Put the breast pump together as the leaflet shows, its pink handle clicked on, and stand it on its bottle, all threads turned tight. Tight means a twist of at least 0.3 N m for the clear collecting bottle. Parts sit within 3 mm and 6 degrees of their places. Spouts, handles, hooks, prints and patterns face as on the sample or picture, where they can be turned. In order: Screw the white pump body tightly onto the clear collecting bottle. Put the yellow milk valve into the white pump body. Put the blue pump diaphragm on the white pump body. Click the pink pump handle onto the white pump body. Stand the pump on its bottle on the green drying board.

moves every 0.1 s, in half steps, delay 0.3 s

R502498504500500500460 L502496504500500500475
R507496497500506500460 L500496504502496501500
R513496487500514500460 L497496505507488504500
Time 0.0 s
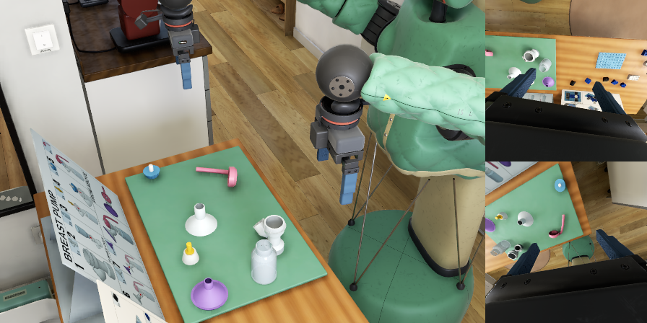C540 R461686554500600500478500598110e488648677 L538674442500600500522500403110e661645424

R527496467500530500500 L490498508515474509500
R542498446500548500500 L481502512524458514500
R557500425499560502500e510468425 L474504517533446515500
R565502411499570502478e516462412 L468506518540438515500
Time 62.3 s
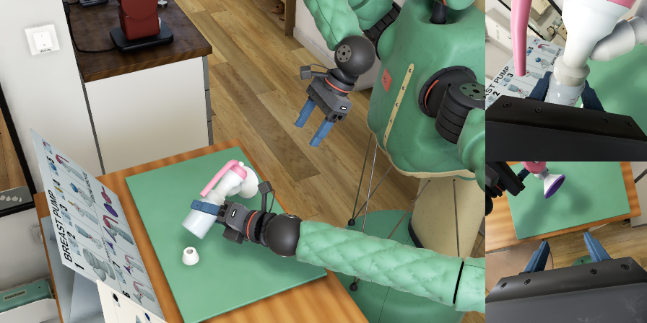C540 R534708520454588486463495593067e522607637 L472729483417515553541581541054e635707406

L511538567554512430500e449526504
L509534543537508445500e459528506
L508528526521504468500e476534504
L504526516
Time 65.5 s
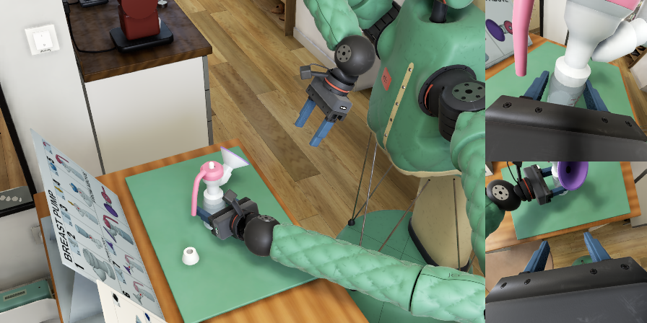C540 R534708520454588486463495593067e522606636 L476748506442527576579500561069e619716408

L518490483
L527484470
L534480460499502502500
L536478456
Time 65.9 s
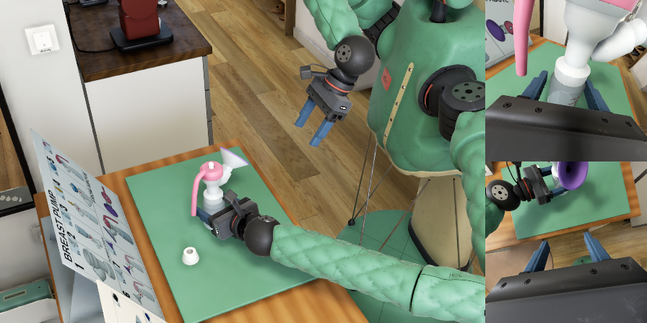C540 R534708520454588486463495593067e522606636 L476748505442527576579500561069e620716407

L535476461
L532464463
L532452463
L526456472
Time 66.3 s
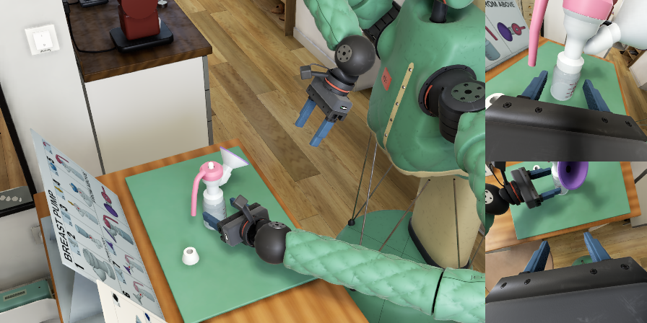C540 R534708520454588486463495593067e522606636 L482745497442527577580501560069e629715407

L519468481
L510484492
hold
hold
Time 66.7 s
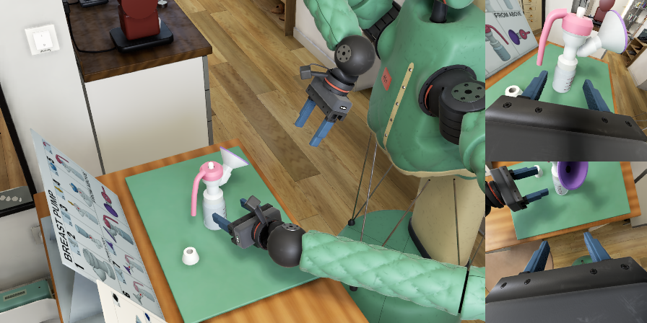C540 R534708520454588486463495593067e522606637 L488738490442527577580501560069e639712406

L501496503
hold
hold
hold
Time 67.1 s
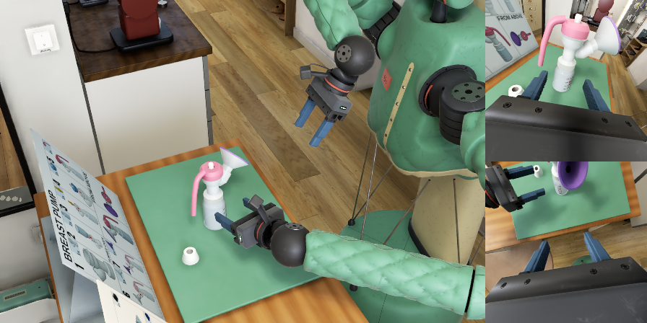C540 R534708520454588486463495593067e522607637 L489736488442527577580501560069e641712406

hold
hold
hold
hold
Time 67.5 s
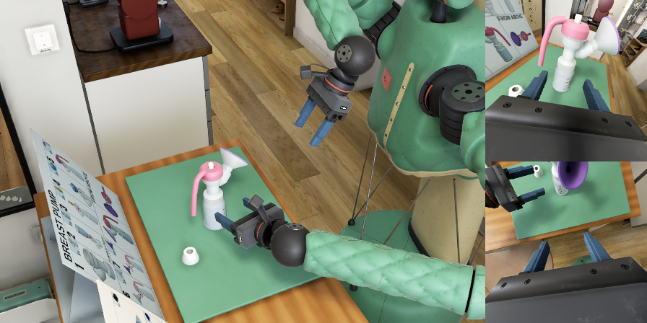C540 R534708520454588486463495593067e522607637 L490736488442527577580501560069e641712406

hold
hold
hold
hold
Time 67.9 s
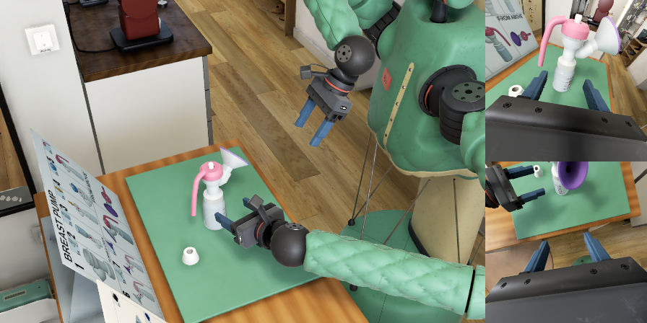C540 R534708520454588486463495593067e522607637 L489736488442527577580501560069e641712406

done
